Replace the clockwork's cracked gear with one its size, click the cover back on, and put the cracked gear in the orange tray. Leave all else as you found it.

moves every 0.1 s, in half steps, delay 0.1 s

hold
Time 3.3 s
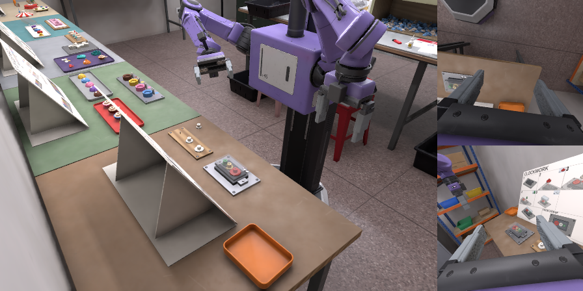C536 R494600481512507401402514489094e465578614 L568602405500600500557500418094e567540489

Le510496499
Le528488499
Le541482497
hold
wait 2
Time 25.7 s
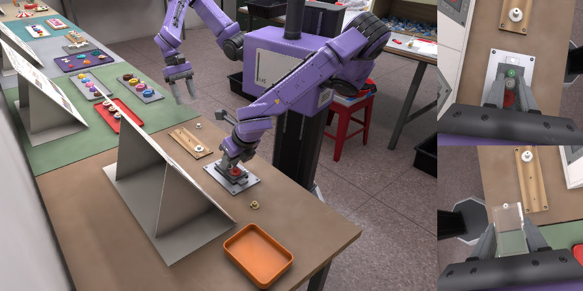C536 R468630499527589464420500440050e468554597 L504643425473590535580500560023e586557440

R508500485 L506440487500492500503
R518500464 L514432467500482500505
R534500431 L526448447502468500500
R547500403 L534474429502460500500
R558500384e505478384 L539500422502454500500
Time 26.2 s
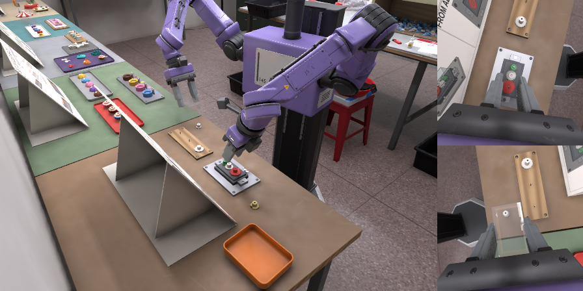C536 R471630492527590464420500440050e468552592 L506632420469589532573500569028e590554443

R563500374e508486376 L537512420500452502504
R565502371e514494375 L537512420500452502500
R565502371e522500374 L539512420500452502503
R565502371e528506376 L540512418500452500500
R565500371e532512379 L540514418500452500500
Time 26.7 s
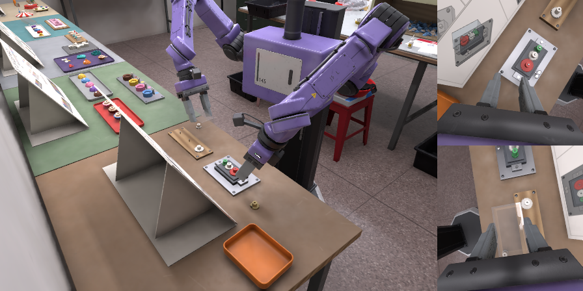C536 R482631469527590465420500440050e471549566 L513633405460589522548500587035e596553442

R565500371e538520382 L534518431500460500500
R563500372e543528384 L524526450500472500500
R565500373e547536387 L515526474500484500500
R563500372
R560508378
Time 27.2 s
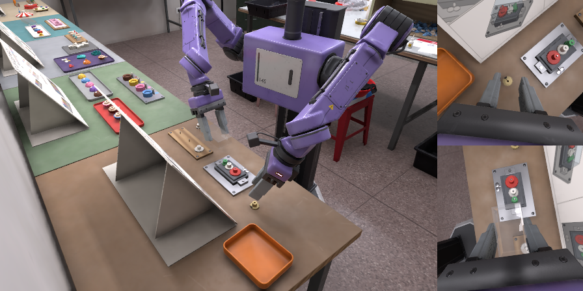C536 R496631443527590465420500440050e478553541 L519638392455589511524500597035e598554440

R555518390
R539536420
R524554452
R508558481
R501550494
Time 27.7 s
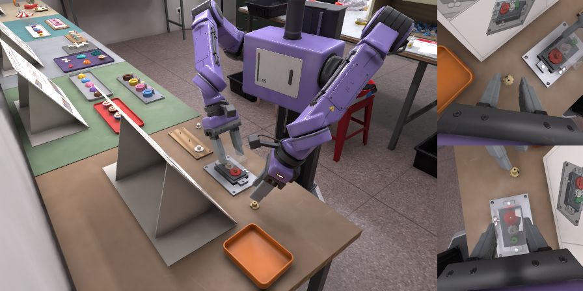C536 R506637422527589464420500440050e488564523 L520639391455589511523500597035e598554440

R498534500
R498526500
R498518500 L500500500
hold
hold
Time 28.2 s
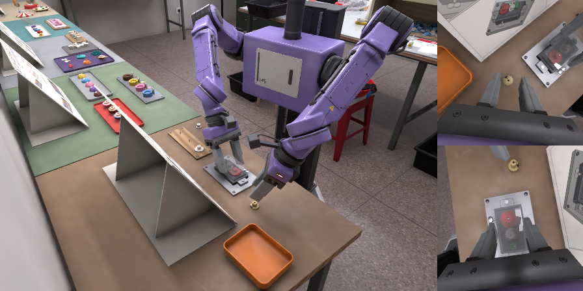C536 R506644421527589464420500440050e488567521 L520638392455589511523500597035e598554440

hold
R500512502
R500520502
R500528502
R500532500
R500526500
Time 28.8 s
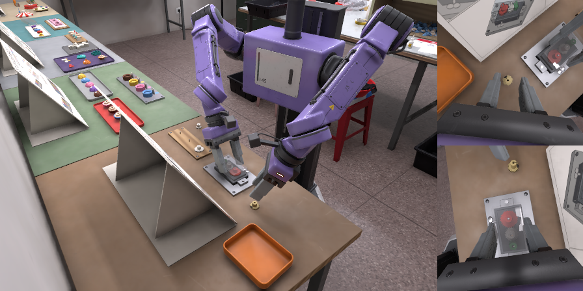C536 R506644421527589462420499441050e487567521 L520638392455589511523500597035e597554440

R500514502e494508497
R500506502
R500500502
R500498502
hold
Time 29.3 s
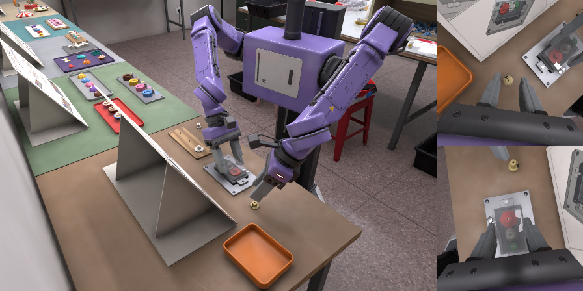C536 R506644421527589463420500441050e487568521 L520639391455589511523500597035e598554440

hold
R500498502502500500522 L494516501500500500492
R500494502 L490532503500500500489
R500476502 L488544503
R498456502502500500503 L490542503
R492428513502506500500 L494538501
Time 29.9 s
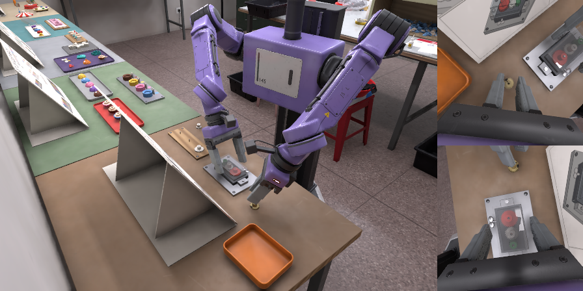C536 R506642422527589464420500441075e487567521 L518643392455589511523500597024e596556439

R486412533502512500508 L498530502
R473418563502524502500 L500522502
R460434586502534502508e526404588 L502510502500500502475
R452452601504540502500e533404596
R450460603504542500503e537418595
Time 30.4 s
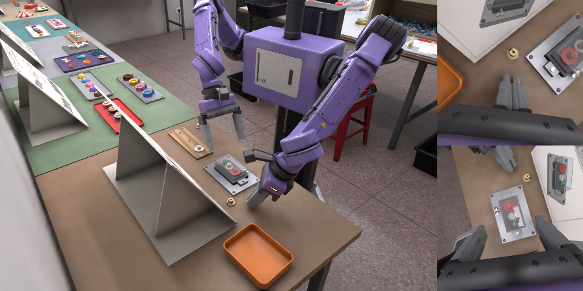C536 R502627432521590461412500452091e489555531 L518649392455589511523500597000e594558437

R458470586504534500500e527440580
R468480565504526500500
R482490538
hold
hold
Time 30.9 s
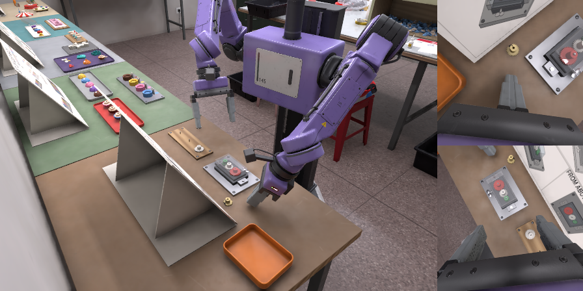C536 R495622446512590459404500471094e495542547 L518649392455588511523500597000e595558437

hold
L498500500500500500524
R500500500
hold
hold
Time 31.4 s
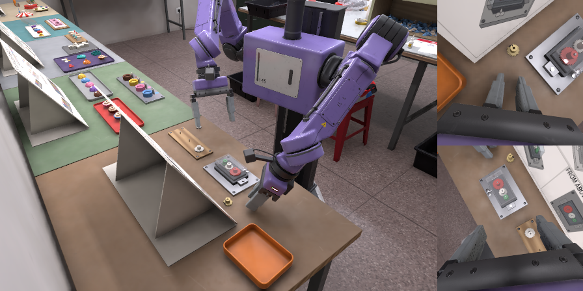C536 R494622447512591460404500471094e495542547 L518649392455588511523500597024e595558437

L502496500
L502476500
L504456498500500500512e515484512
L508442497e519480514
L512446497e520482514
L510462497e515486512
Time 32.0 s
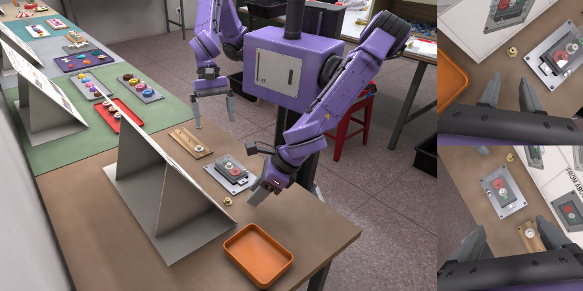C536 R494622447512591460404500471094e495542547 L519642392455588511523500597036e596556438

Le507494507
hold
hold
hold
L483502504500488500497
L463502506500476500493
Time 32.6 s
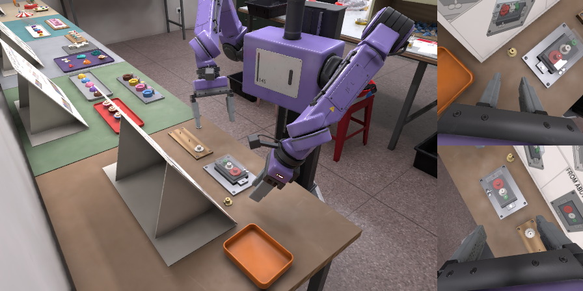C536 R494622446512591460404500471094e495542547 L520638391455588511523500597036e598555440

L441504509500464498500
L426504512498456498489
L420506513498452500500
L422510513498452502500
L443526510500462502500
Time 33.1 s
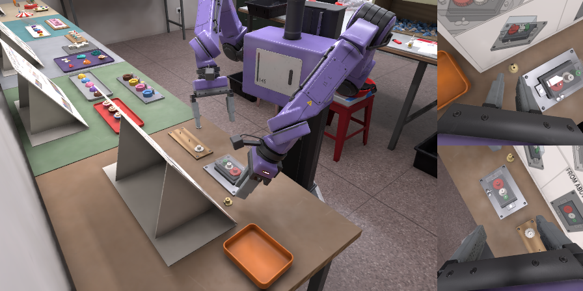C536 R494622446512591460404500471094e495542547 L510639393454589502503500600025e587552445

L463542506500476500500
L484550502500488500500
L494544499
L500528500
hold
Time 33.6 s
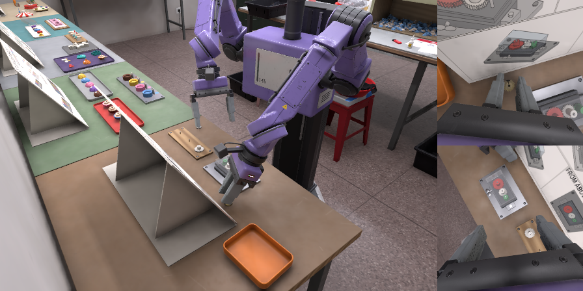C536 R494622446512591460404500471094e495542547 L500647394455589491481500598025e578554448

hold
hold
L500500500
L500500500500500500475
hold
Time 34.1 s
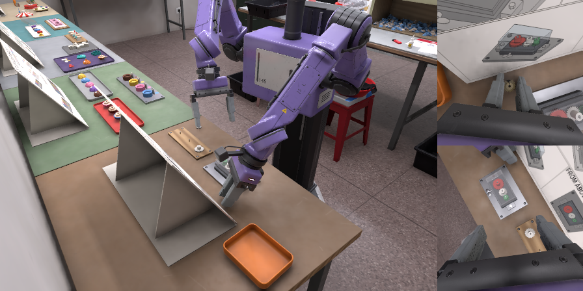C536 R494622446512591460404500471094e495542547 L500649394455589491481500598020e577555447

hold
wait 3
L500478500
L500456496
L508428481500496500500
L517418458500490500500
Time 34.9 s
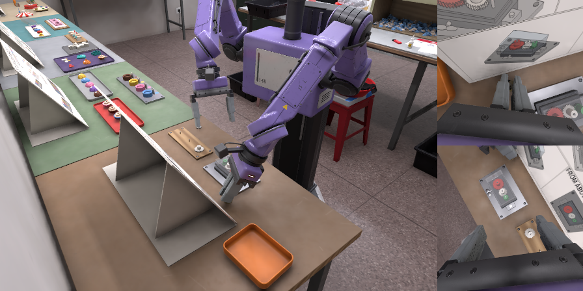C536 R494622446512591460404500471094e495542547 L500645394455589491481500598011e578554448

L531432425500480500500
L542460398500474500500e511514477
L550484381500470500500
L551494373500468500500
L553496373500468500500
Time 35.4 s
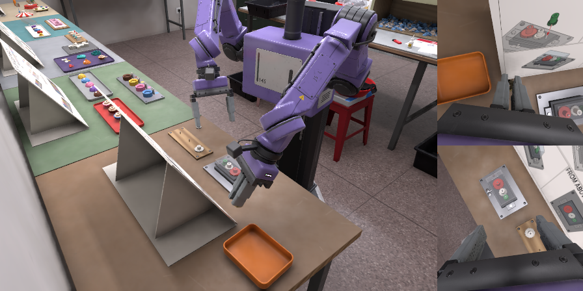C536 R494622447512591460404500471094e495542547 L508634376457589485467500594011e580554447

L550500377498468500500
L544524394498472500500
L536552416498478500500
L520570448
L509568475
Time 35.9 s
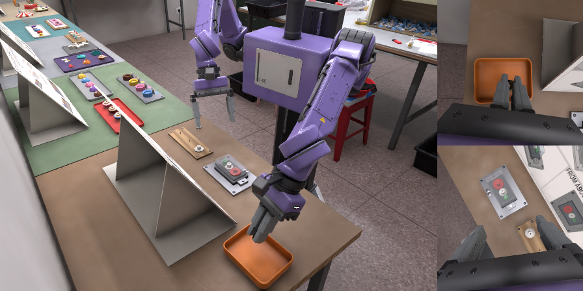C536 R494622446512591460404500471094e495542547 L517638354461589477449500586011e579564438

L501552494
L500536502
L500520502
hold
hold
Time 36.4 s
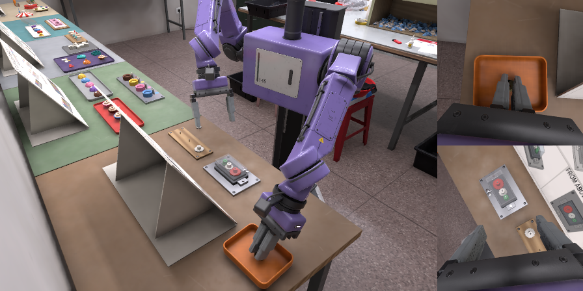C536 R494622447512591460404500471094e495542547 L518648352461589476448500585011e578570434

hold
L500500500500498500513
hold
L500500500
hold
L500488502
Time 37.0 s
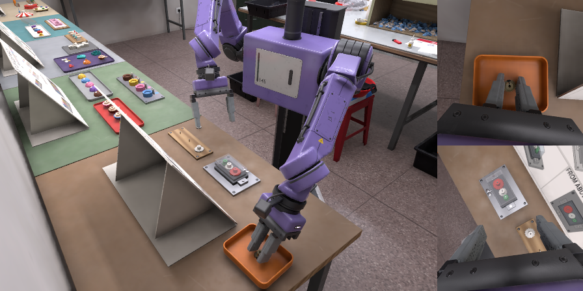C536 R494622446512591460404500471094e495542547 L518648352461589475447500585024e578570434

L500466500
L505436507500500500521
L518408516
L538402535500502500540
L561412551500502500540
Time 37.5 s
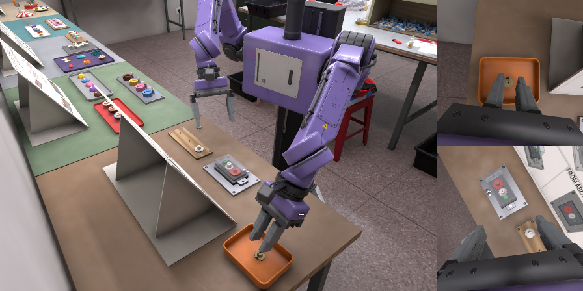C536 R494622446512591460404500471094e495542547 L519637354461589475447500585024e579565437

L568434558500500500540
L561454551502500500540
L542472537
hold
hold
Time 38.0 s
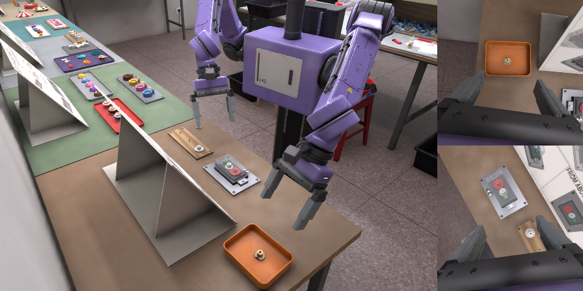C536 R494622447512591460404500471094e495542547 L530625363460588475447500585093e589550447

hold
hold
hold
hold
hold
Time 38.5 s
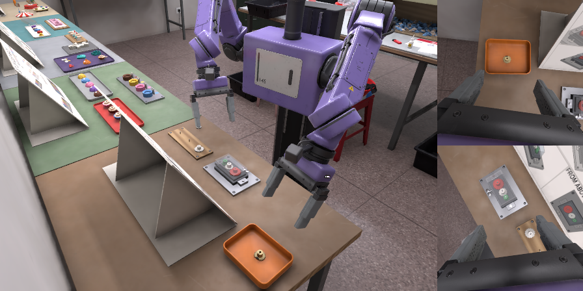C536 R494622447512591460404500471094e495542547 L531625364460589476447500585093e590550447

hold
hold
hold
hold
hold
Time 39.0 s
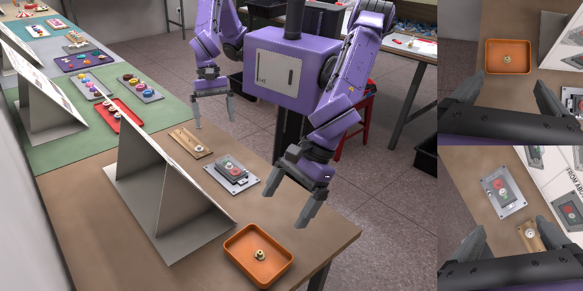C536 R494622446512591460404500471094e495542547 L531625364461589476447500585093e590550447

done
